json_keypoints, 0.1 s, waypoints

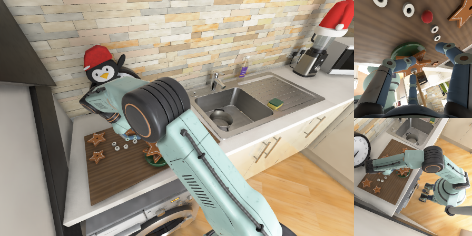R 518 108 1010, -16 -44 -89, 7 -90 43, 61, tips 0 -1 142, 50 29 147, -49 28 147. Base. Camera 45 170 1539, 64 -36 -68, -49 -87 0
{"arm": {"points": [536.4, 160.7, 1116.2, 514.9, 144.7, 992.5, 520.7, 72.0, 1027.3], "thumb": [0.0, -1.0, 142.2], "index": [50.0, 28.8, 146.7], "middle": [-49.0, 28.1, 146.8]}, "base": [0.0, 0.0, 0.000]}

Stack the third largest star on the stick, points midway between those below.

{"arm": {"points": [540.8, 168.7, 1111.9, 524.1, 152.6, 987.5, 545.9, 82.5, 1019.4], "thumb": [0.0, -0.3, 142.4], "index": [50.4, 28.7, 147.3], "middle": [-49.1, 27.8, 146.9]}, "base": [0.1, -0.1, 0.000]}
